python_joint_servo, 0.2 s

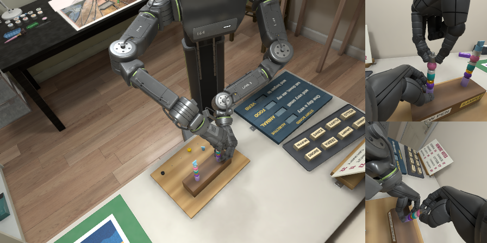R joints 93 39 -105 75 118 -48 -40, 611 -152 165, -1 -2 -100, 44 90 -2, 6, tips 12 30 104, 20 49 105, 5 48 104, -8 34 53, -17 33 48. L joints 62 0 -89 71 7 -61 134, 607 -145 81, 36 -57 -74, -88 -48 -5, 11, tips 13 -27 105, 20 -51 105, 5 -50 104, -9 -36 47, -18 -35 43. Torso joints 718. Base. Camera 1081 -287 906, -64 5 -77, 23 97 -13
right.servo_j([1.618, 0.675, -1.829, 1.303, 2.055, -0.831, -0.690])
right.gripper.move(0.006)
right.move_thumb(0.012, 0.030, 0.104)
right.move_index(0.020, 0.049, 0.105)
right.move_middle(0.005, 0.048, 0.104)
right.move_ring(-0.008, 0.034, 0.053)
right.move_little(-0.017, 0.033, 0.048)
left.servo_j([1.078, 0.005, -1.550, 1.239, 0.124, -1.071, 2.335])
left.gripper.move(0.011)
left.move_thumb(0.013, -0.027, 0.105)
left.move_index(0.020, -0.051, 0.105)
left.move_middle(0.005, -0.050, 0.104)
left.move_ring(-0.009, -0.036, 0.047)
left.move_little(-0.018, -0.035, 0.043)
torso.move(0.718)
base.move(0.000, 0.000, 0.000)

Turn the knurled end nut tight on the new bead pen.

right.servo_j([1.828, 0.675, -2.138, 1.539, 1.652, -0.550, 0.226])
right.gripper.move(0.000)
right.move_thumb(0.015, 0.047, 0.098)
right.move_index(0.018, 0.039, 0.102)
right.move_middle(0.005, 0.041, 0.101)
right.move_ring(-0.008, 0.034, 0.051)
right.move_little(-0.017, 0.033, 0.046)
left.servo_j([1.077, 0.005, -1.551, 1.235, 0.122, -1.068, 2.337])
left.gripper.move(0.000)
left.move_thumb(0.014, -0.039, 0.101)
left.move_index(0.019, -0.044, 0.103)
left.move_middle(0.005, -0.046, 0.103)
torso.move(0.719)
